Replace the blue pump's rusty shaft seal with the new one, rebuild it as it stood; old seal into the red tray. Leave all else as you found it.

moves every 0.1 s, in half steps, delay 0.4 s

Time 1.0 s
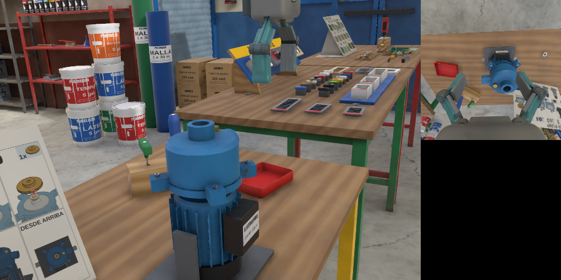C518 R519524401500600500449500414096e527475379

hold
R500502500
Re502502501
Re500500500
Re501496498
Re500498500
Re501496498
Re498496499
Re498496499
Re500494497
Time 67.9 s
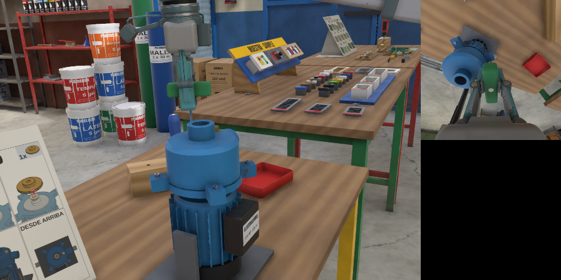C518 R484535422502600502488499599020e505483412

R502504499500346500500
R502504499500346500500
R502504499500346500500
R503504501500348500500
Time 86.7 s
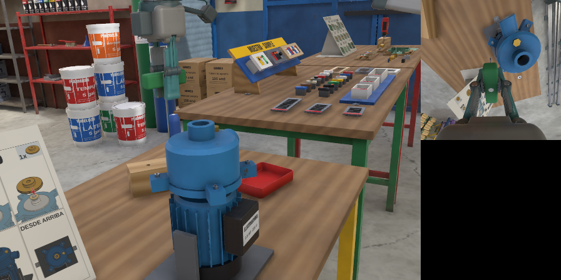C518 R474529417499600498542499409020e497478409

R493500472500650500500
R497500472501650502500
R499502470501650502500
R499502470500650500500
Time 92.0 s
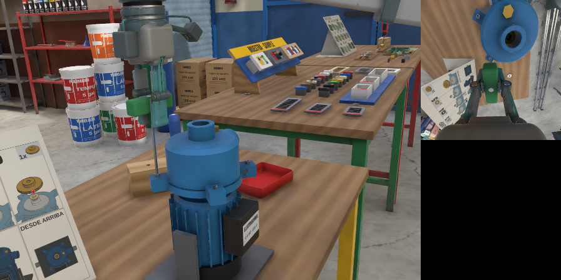C518 R471536399500600497586498449020e494484394

R497502499500350500500
R497502499500362500500
R497500499500382500500
R499492498500422500500
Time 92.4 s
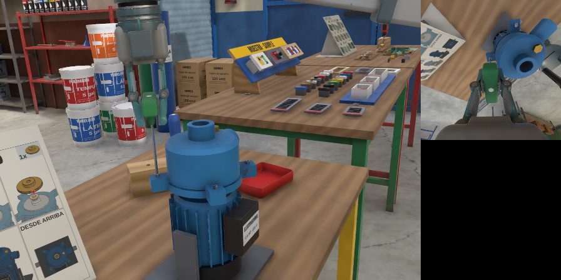C518 R471536399502600499594498535020e493484393

R500484500500466500500
R500482500500526500500
R501488502500576500500
R501496502500614500500
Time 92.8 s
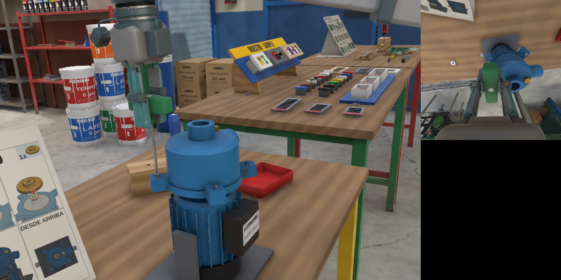C518 R470535399503600500549498587020e492483392

R501500502500634500500
R503500501500644500500
R503500501500648500500
R504498500500650500500
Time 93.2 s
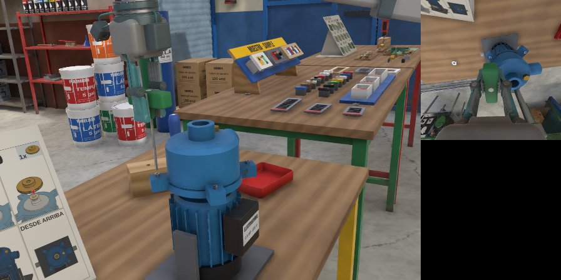C518 R470533399503600500573498568020e492481393

R504498500500650500500
R503498498500650500500
R501500497500650500500
R501500497500650500500
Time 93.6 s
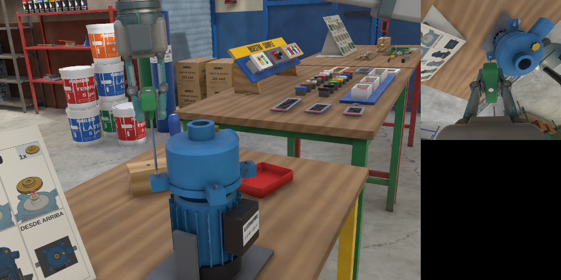C518 R471533399501600498599498489020e494482394

R501500497500650500500
R501500497500650500500
R501500497500650500500
R500500496500650500500
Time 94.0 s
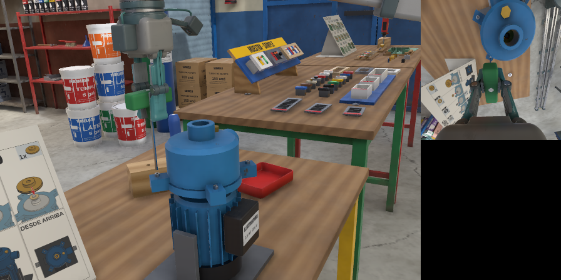C518 R471533399499600498555498417020e495482394

R498500497500652500500
R499500498500652500500
R497500499500650500500
R497500499500650500500
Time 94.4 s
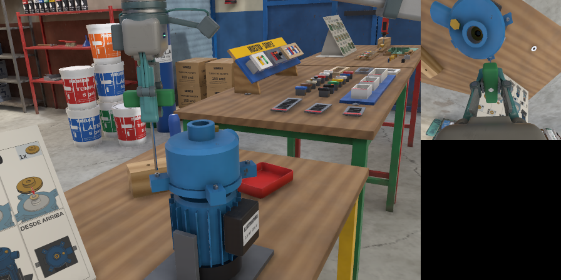C518 R471533398498600499471499404020e496482392

R497498499500650500500
R497498499500650500500
R498498501500650500500
R498500501500650500500
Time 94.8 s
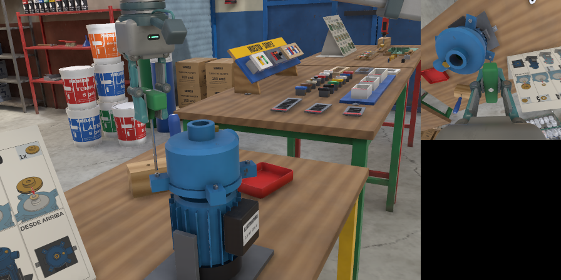C518 R471533398498600501407499462020e496482391

R497500502500652500500
R497502502500652500500
R499504503500648500500
R499504503500630500500
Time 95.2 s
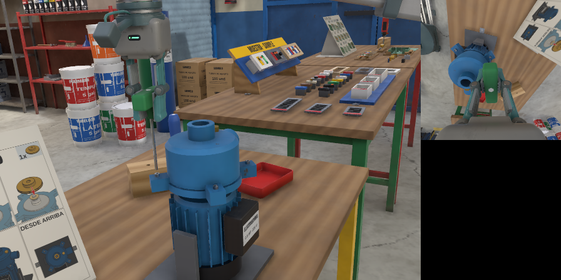C518 R470533398500600502412499547020e494481391

R501506502500606500500
R501510502500570500500
R501514502
R500512500
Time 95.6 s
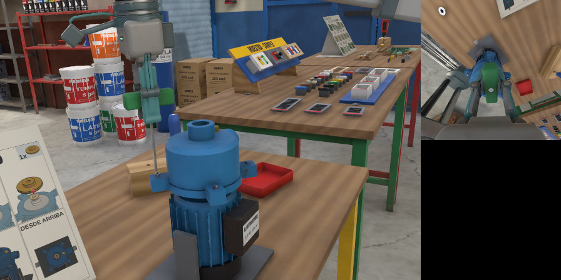C518 R470534398502600502478499598020e493482391

hold
hold
hold
R500504500500466500500
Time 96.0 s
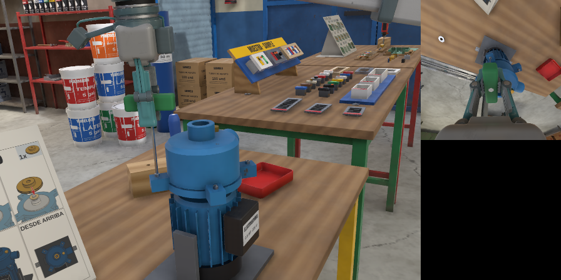C518 R470536399502600501508499600020e493483392

R499504498500428500500
R499502498500390500500
R501502497500368500500
R501502497500354500500
R501502497500350500500
